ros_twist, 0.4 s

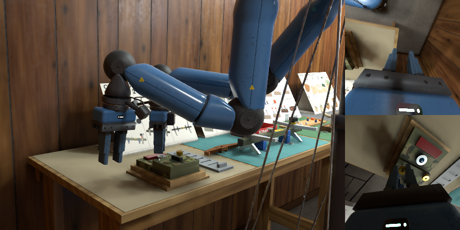R 387 221 923, 0 -1 -100, 63 -77 0, 20. L 288 463 964, 7 8 -99, 0 100 8, 30. Base. Camera -431 922 1226, 72 -67 -18, -67 -74 2

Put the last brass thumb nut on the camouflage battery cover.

right_twist: {linear: {x: -0.001, y: 0.001, z: -0.003}, angular: {x: 0.00, y: 0.00, z: 0.02}}
right_gripper: {position: 0.000}
left_twist: {linear: {x: 0.000, y: 0.000, z: 0.000}, angular: {x: 0.00, y: 0.00, z: 0.00}}
left_gripper: {position: 0.030}
cmd_vel: {linear: {x: 0.000, y: 0.000}, angular: {z: 0.000}}
